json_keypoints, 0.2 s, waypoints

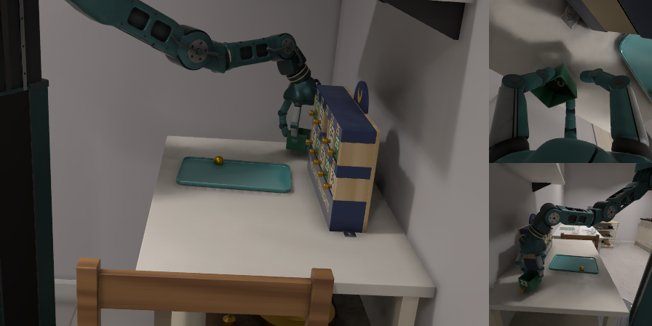R 383 551 59, 0 0 -100, -74 -67 0, 53, tips 0 -37 153, 23 13 150, -35 20 153. Base. Camera 1025 -971 583, -43 83 -35, 87 48 7
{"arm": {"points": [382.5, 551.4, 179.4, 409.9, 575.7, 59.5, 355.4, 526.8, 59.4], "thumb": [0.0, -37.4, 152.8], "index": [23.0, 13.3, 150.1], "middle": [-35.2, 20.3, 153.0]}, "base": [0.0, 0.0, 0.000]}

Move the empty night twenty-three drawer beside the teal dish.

{"arm": {"points": [382.5, 551.5, 194.3, 404.3, 570.9, 74.3, 361.0, 532.0, 74.2], "thumb": [0.0, -26.4, 149.8], "index": [20.0, 11.3, 149.1], "middle": [-20.2, 11.3, 149.0]}}
